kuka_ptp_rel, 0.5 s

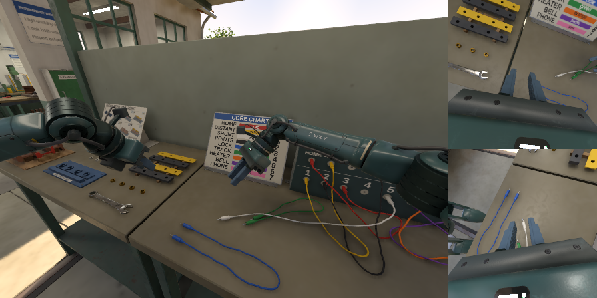R joints 97 17 -93 63 -48 74 -66, 531 29 164, -20 61 -77, 95 30 -1, 26. L joints 114 72 -94 122 -98 73 42, 478 280 226, 60 -11 -79, -18 -98 0, 26. Torso joints 384. Base. Camera 121 11 464, 90 11 -43, 12 -99 0

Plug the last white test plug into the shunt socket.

R: PTP_REL {A1 -5.52, A2 2.41, A3 -0.83, A4 0.65, A5 -2.12, A6 -1.71, A7 -5.61}
L: PTP_REL {A1 0.01, A2 0.07, A3 0.01, A4 0.02, A5 0.02, A6 -0.01, A7 -0.04}
